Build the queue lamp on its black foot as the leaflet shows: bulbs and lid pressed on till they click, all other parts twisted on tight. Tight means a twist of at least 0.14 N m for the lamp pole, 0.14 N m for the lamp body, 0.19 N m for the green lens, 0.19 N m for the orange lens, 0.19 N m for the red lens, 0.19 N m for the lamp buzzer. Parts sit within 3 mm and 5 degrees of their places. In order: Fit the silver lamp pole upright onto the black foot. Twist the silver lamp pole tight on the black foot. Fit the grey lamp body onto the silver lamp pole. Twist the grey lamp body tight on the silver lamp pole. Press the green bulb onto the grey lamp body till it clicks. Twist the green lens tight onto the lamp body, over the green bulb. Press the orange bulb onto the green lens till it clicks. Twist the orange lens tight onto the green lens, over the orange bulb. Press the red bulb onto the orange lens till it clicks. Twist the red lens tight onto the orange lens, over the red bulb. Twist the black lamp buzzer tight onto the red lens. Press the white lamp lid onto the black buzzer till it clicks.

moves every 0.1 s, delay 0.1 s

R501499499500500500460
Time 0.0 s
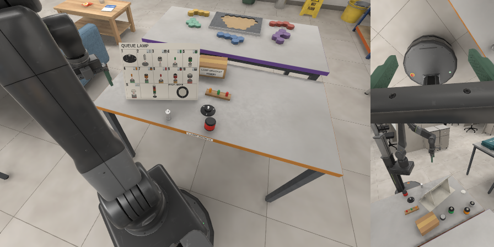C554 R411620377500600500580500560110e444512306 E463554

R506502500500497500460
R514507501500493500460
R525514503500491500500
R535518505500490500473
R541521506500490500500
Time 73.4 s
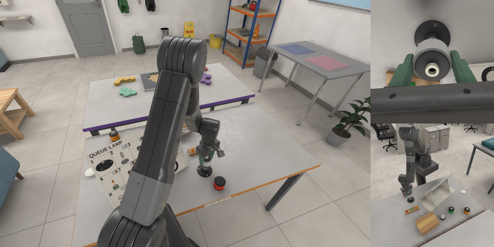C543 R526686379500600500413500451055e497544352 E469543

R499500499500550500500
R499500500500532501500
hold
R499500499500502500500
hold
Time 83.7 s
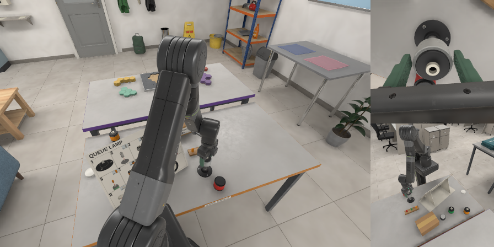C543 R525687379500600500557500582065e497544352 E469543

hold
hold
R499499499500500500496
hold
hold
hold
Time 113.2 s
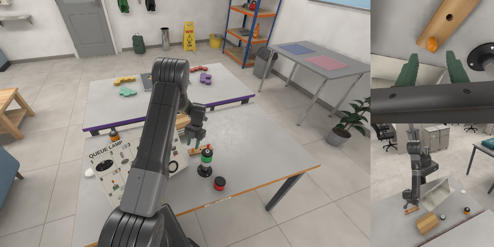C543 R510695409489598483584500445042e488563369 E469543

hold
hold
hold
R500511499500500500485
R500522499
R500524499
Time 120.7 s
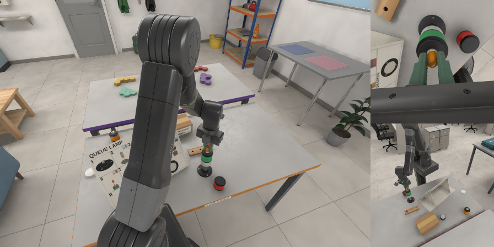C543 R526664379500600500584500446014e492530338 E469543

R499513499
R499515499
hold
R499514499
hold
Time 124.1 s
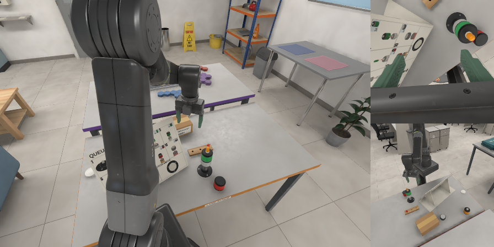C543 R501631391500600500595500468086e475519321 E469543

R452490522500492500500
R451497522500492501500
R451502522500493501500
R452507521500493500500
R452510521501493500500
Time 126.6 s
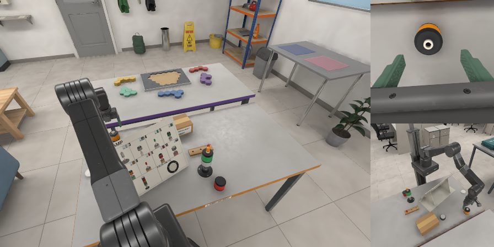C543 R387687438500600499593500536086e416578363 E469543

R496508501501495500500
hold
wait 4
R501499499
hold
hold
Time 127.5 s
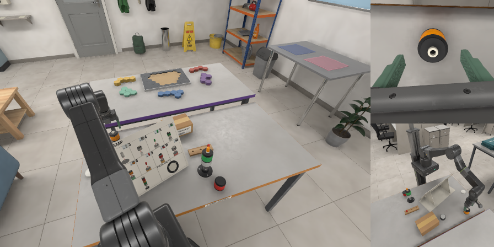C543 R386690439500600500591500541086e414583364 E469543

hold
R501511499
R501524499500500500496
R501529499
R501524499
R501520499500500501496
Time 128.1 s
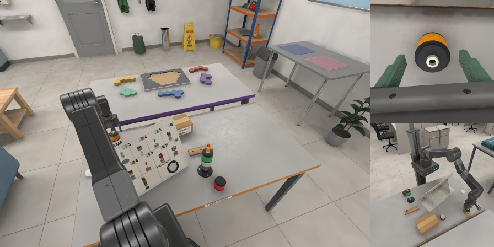C543 R386700438501600500591500541082e413588366 E469543

R500515500
R501509499500500500496
hold
R500499499500500500496
hold
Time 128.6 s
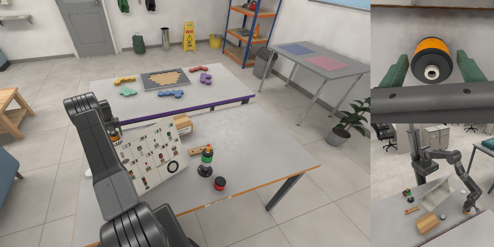C543 R386706438500600500591500541070e412593367 E469543

R500499499500500500496
R501499499
R501499499501500500496
hold
R500499499500500500496
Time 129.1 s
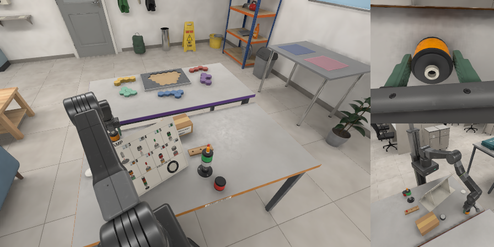C543 R386706438500600500591500541062e412593367 E469543

R500499500
R500499500500500500496
hold
R501499499500500500496
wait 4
R502489498
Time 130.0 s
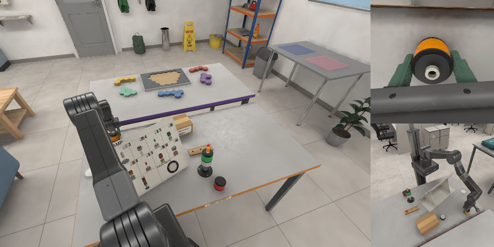C543 R386705439500600500591500541055e412593367 E469543

R506477497
R515465494
R524461491
R530458489
R533458487
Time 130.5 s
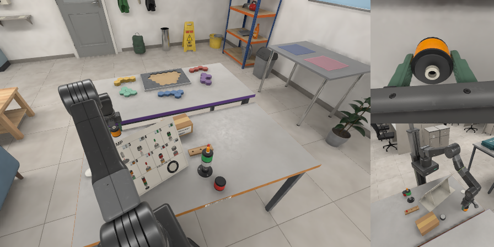C543 R393691436500600500591500541055e416580365 E469543

R534459486
R535460487
R535460487
R536460486
R536461485
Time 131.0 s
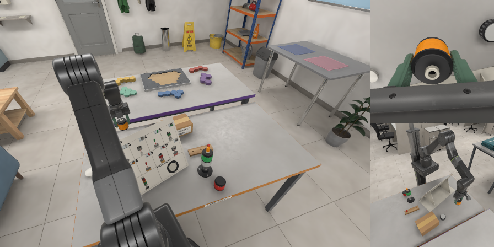C543 R412669429500600500591500541055e428556358 E469543

R536462485
R536462485
R537463485
R538464484
R538465484
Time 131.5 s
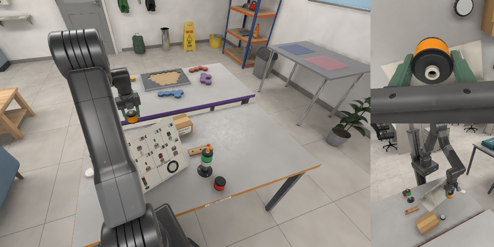C543 R431649421500600500591500541055e442539347 E469543

R540467483
R542470482
R543473480
R544477480
R546481479
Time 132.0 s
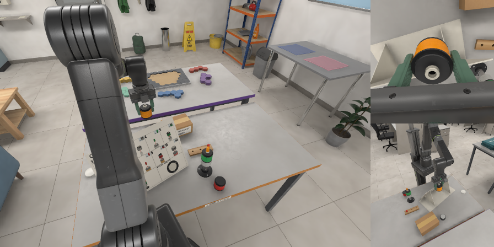C543 R454633412500600500591500541055e455526334 E469543

R547485479
R548489478
R549494477
R549500477
R548505477
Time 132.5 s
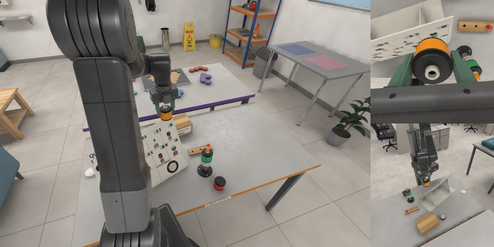C543 R480627401500600500591500541055e466520324 E469543

R548509477
R547513478
R546517478
R545519478
R543521479
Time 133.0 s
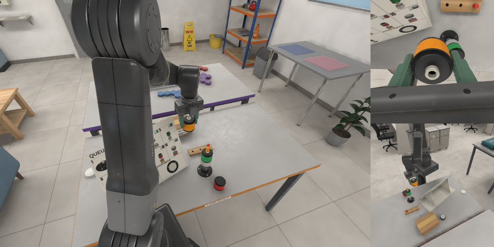C543 R505634389500600500591500541055e475519321 E469543

R541524480500501499500
R535525483
R528524485
R518520490
R510516494
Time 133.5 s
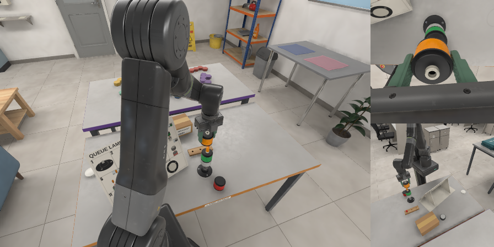C543 R524647380500600500591500541055e486522326 E469543

R503509497
R500502499500500500500
hold
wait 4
R498500499
hold
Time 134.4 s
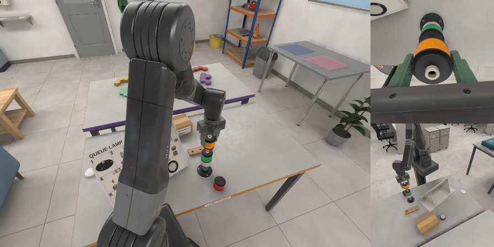C543 R526651379500600500591500541055e488524329 E469543

hold
hold
R500510499
R500522499
R499528499
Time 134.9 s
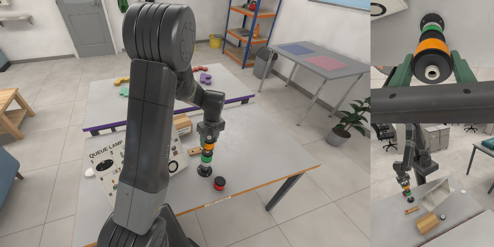C543 R526654379500600500591500541055e488525330 E469543

R499525499
R499517499
R499509499
R499504499
R500503499
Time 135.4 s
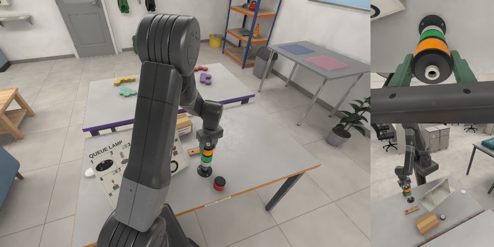C543 R525664379500600500591500541055e491530337 E469543

R500502499
hold
hold
R499502499500518500500
R499502499500537500500
R499502499500545500500
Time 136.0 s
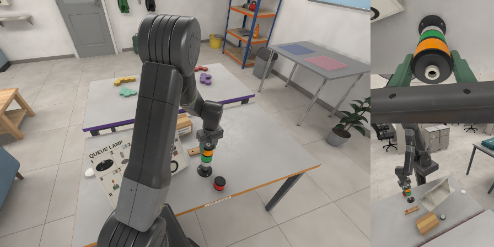C543 R526664379500600500595500531055e492530338 E469543

R499502499500545500500
R499502499500545500500
R499502499500546500500
R499502499500546500500
R499502499500545500500
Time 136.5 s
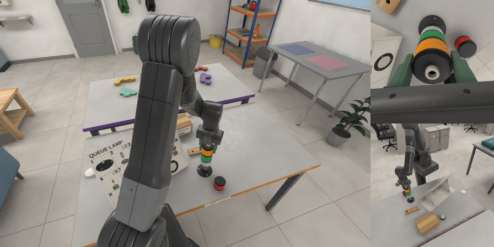C543 R526665379500600500587500451055e492530338 E469543

R499502499500545500500
R499502499500543500500
R499502499500527500500
R499501499500511500500
R499501499
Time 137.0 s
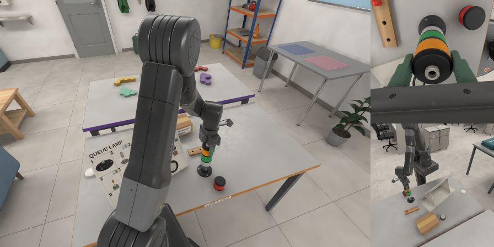C543 R526665379500600500534500406056e492530338 E469543

hold
R499501499500501500519
hold
hold
hold
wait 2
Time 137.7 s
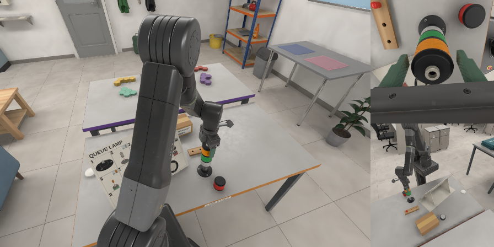C543 R526665379500600500532500405074e492531338 E469543

hold
hold
R500487499500497500500
R500473499500494500496
R500460501500492500500
R500453505500492500500
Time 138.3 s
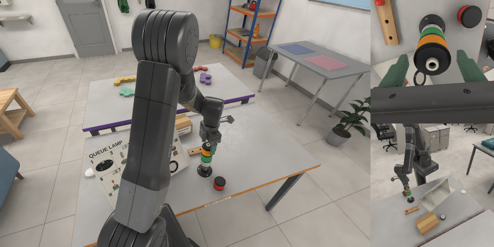C543 R526658379500600500537500407074e490528334 E469543

R503453517500493500500
R507460531500493500496
R509476543500492500500
R510492549500492500496
R510510549500493500500
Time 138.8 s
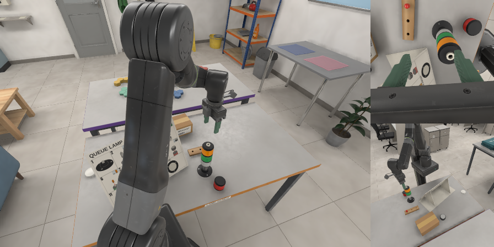C543 R529639394500600500550500413062e488525330 E469543

R509526544500493500496
R506539535501492500500
R504546526501492500496
R502550516501493500500
R502553510501493500496
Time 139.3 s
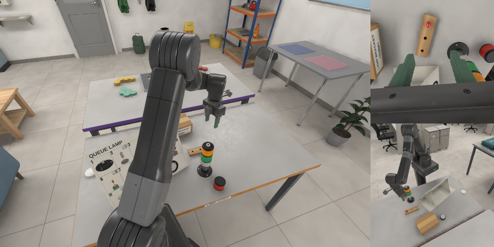C543 R533657414500600499562500421054e493540350 E469543

R501554506501492499500
R500554503501492499496
R499550500500493500500
R500544499500493500496
R500535499501492500500
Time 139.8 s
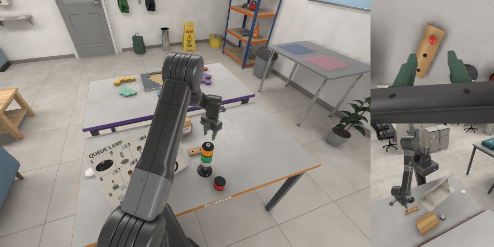C543 R533685417500600499572500431042e497557363 E469543

R500526499501493500500
R500513499500496500500
R500503499
hold
hold
R500511499501500500485
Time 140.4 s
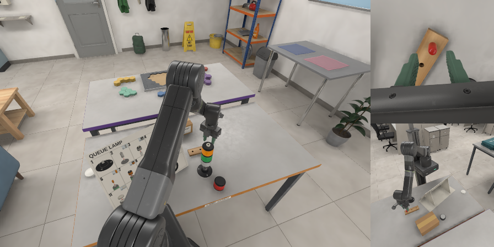C543 R534695417500600500578500437042e499565368 E469543

R500523499
R500525498500500500500
R499518499
R499509499
hold
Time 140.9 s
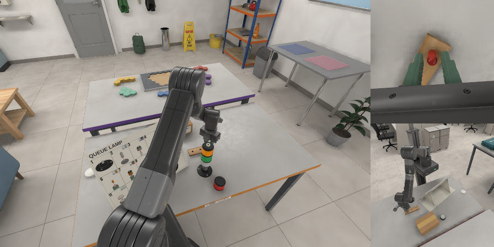C543 R534704417500600500578500437027e500572371 E469543

R500499499
R500499499500500500473
hold
hold
hold
hold
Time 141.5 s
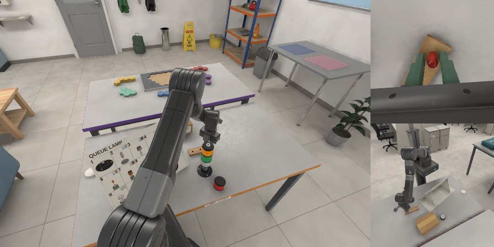C543 R534705417500600500578500437015e500573371 E469543

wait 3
R500488499
R500476499
R499464498
R498456497
R497449496
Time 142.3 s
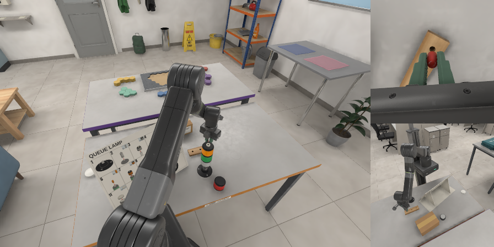C543 R534696417500600500578500437014e499566368 E469543

R497447494
R496448490
R496449485
R495452479
R495455474
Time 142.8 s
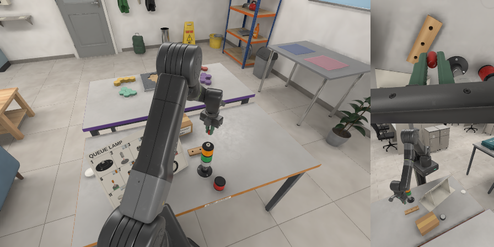C543 R532669413500600500578500437014e495547356 E469543

R494459468500499500500
R493463462
R492470458
R492477456
R492486458
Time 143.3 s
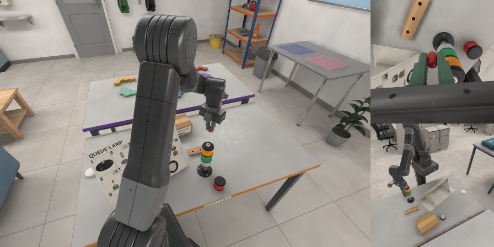C543 R528648395500600501578500438014e489529336 E469543

R493495463
R495504475
R497509486
R499508494
hold
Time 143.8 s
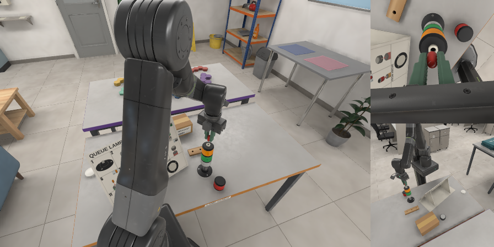C543 R526647380500600500578500438014e487523326 E469543

hold
hold
R499505499
R499511499
R499511499
R499506499
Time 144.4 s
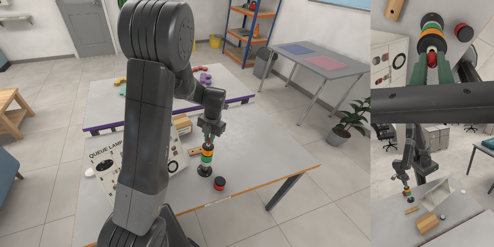C543 R526650379500600500578500438014e488524328 E469543

R499503499
R499503499
hold
R499501499
hold
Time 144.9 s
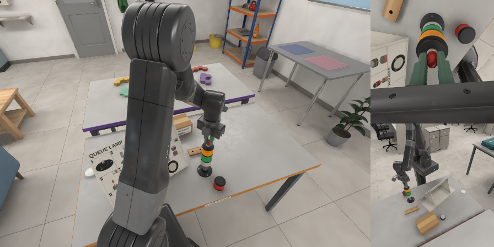C543 R525653379500600500578500438014e488525330 E469543

hold
R500505499
R499510499
R499513499
R499515499
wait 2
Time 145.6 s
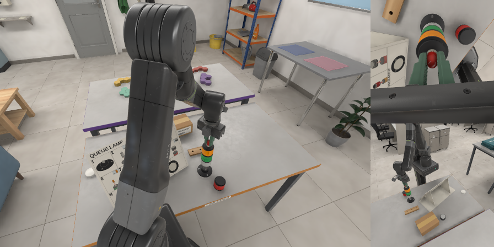C543 R526653380500600501578500438014e489525331 E469543

hold
R499508499
R499502499
R499500499
R499498499
hold
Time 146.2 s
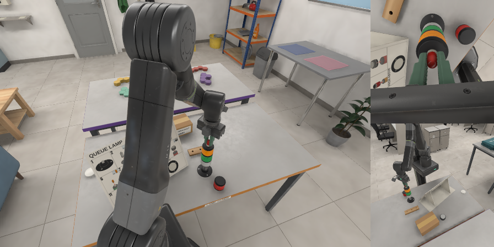C543 R526653379500600500578500438014e488525330 E469543

hold
R499498498500500500520
hold
R499498499
hold
hold
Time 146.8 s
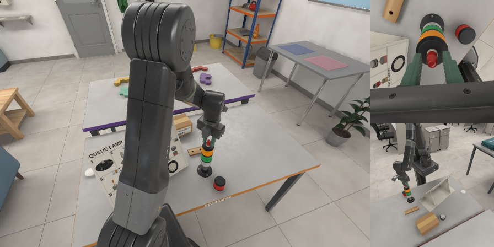C543 R526653379500600501578500438034e488525329 E469543

hold
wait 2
R499490499501492499500
R500478499502484499540
R502467495502481499540
R507462490502481499540
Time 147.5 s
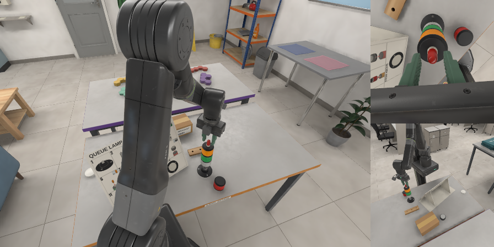C543 R526648379501600502585500447034e487523326 E469543

R515467480502481499540
R522478471503481499532
R526496465503482499500
R525512465502482499500
R521527471502481499500
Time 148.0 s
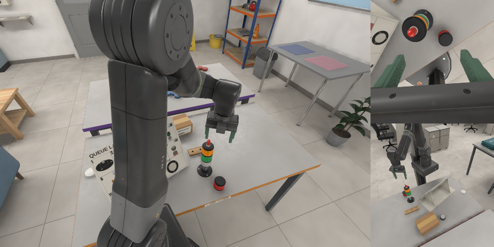C543 R535635368501600507598500480085e486516312 E469543

R516537478502481499500
R509544487502481500500
R503547493503481500500
R500548497503481500500
R499548498502481500500
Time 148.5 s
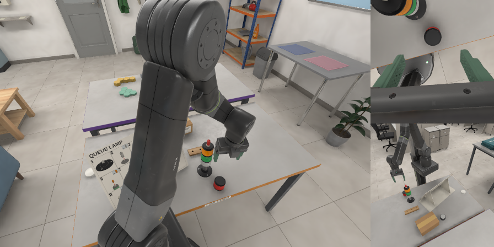C543 R542656358498599512599501515085e499522319 E469543

R499548499502481500500
R499547500503481501500
R498542500503481501500
R498537499503481501500
R498530499503481501500
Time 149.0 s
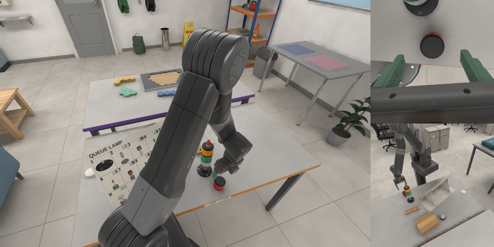C543 R542681357491599514587500549085e514537334 E469543

R498524499502483501500
R498514500501489501500
R499504500
hold
hold
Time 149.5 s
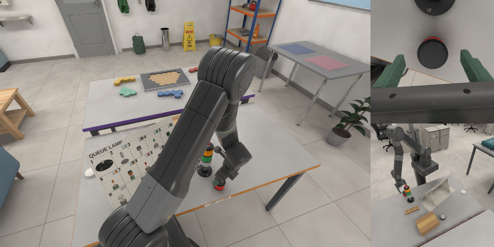C543 R541692357486598515573500568085e521546339 E469543

R499510500
R499521500500500500496
R499525500
R499522500
R499518499500500499496
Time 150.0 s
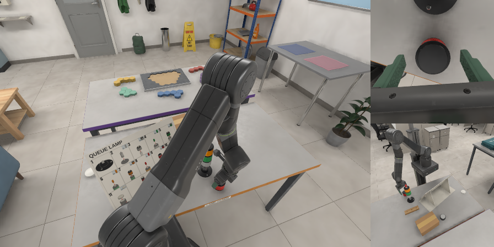C543 R541699357486598515573500568081e524551343 E469543

R499514499
R499508500500500500496
hold
R500499499500500500496
hold
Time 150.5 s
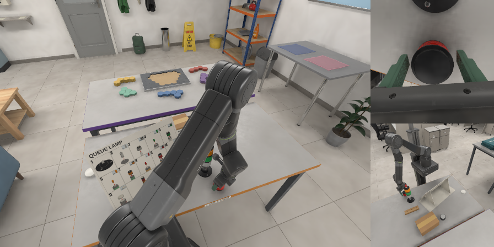C543 R541705357486598514573500568073e527557346 E469543

R499499500500500500496
R499500500
R499500500500500500496
hold
R500499499500500500496
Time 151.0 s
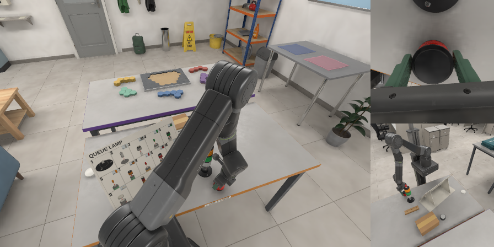C543 R541705357486598514573500568061e527557346 E469543

hold
R499499500500500500496
R499500500
R499500500500500500496
hold
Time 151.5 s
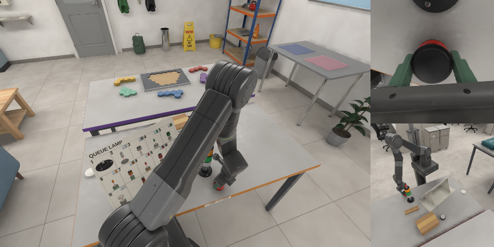C543 R541705357486598514573501568055e527557346 E469543

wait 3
R500489499
R500476499
R500462498
R500453497
R501447497
R500446498
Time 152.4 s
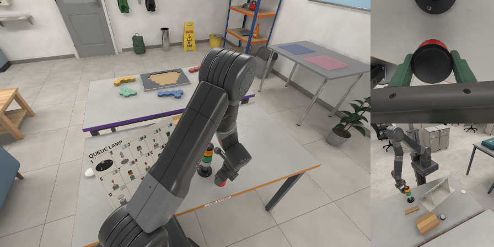C543 R541691357486598514573500568055e521545338 E469543

R498446501
R496446504
R495447507
R493448509
R489450514
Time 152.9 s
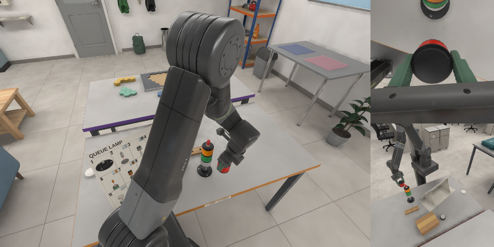C543 R541661358486598514573500568055e505526322 E469543

R485452519
R480459526
R476467531501500500500
R475480533
R478491530
